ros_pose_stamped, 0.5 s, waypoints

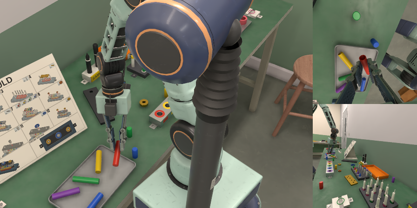R 313 28 90, -23 20 -95, -80 -59 7, 17. Base. Camera -313 525 1051, 48 -52 -70, -73 -68 1
pose: {position: {x: 0.3131, y: 0.0279, z: 0.0902}, orientation: {x: -0.879, y: 0.450, z: 0.152, w: 0.036}}
gripper: {position: 0.0173}
base: {forward: 0.0000, left: 0.0000, turn_left: 0.000}

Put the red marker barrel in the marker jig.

pose: {position: {x: 0.3272, y: -0.0819, z: 0.1315}, orientation: {x: -0.810, y: 0.572, z: -0.057, w: -0.120}}
gripper: {position: 0.0082}
base: {forward: 0.0000, left: -0.0001, turn_left: 0.000}
